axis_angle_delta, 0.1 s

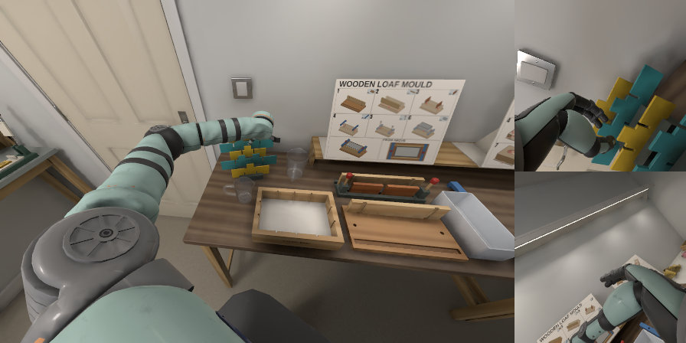R 412 -410 486, 51 86 1, 85 -50 18, 81, tips 13 -10 103, 18 89 104, 3 90 105. L 595 429 170, 0 39 -92, -77 -59 -25, 22, tips 13 -23 103, 20 -57 105, 5 -58 105. Base. Head 33 42. Camera 92 45 592, 59 41 -70, 54 -84 -3

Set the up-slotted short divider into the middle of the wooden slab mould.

right position: 0.0 0.0 0.0; rotation: 0.78 -0.42 0.47 0.1
left position: 0.3 1.2 -1.3; rotation: 0.35 0.93 0.07 3.4; gripper: 2.8; thumb: 0.0 0.4 0.1; index: 0.0 -0.2 0.1; middle: 0.0 -0.2 0.1
base: 0.0 0.0 0.0
head: -0.1 0.0
